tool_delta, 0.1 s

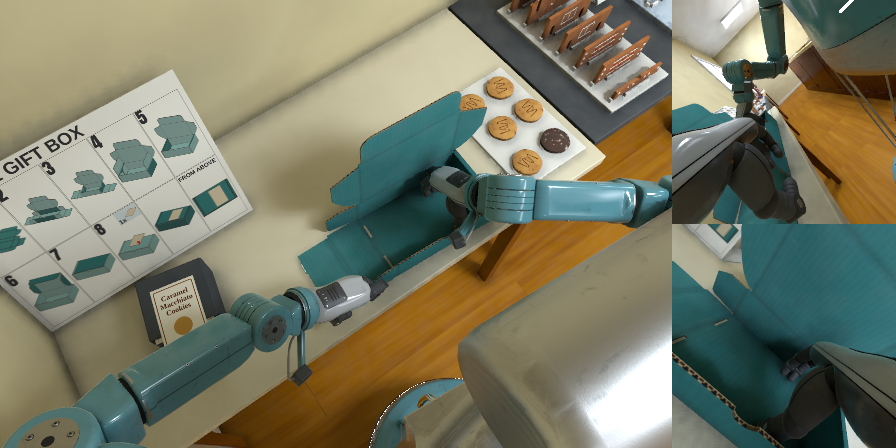R 142 881 426, 0 100 0, -51 0 86, 70, tips 15 4 124, 21 89 125, 4 90 125. L -12 860 236, 22 97 13, -83 26 -50, 21, tips 16 -21 106, 17 -70 107, 6 -44 74. Base. Camera 900, -6 91 41, 100 6 0

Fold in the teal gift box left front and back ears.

R500500518500500500501t500500500i500500500m500500500 L501499505500500500501t500499500i499498500m500500500 B500500500
